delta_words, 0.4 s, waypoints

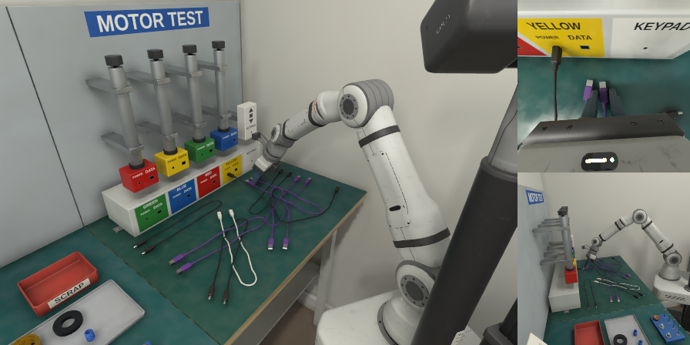R -9 600 1018, -40 88 25, 54 0 84, 20. Base. Camera 616, 0 49 87, 100 0 0

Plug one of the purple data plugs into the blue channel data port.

R up 1 cw 1 close 19 B500500500
